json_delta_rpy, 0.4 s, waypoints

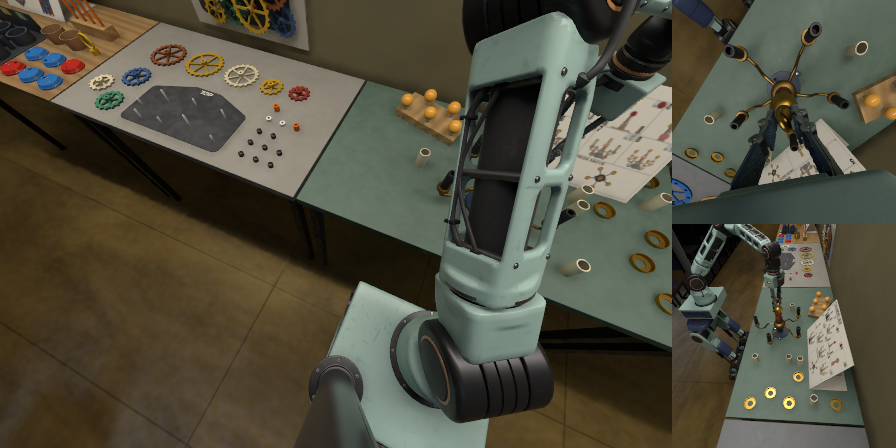R 537 -103 253, 0 0 -100, 53 85 0, 25. Base. Camera -24 161 683, 40 18 -90, 42 -91 0

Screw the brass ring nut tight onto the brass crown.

{"arm": {"position": {"x": 1.3, "y": -0.7, "z": 0.2}, "rotation": {"roll": 0.0, "pitch": 0.0, "yaw": 0.3}, "grip": 0.39}, "base": {"forward": 0.1, "left": 0.1, "turn_left": 0.0}}
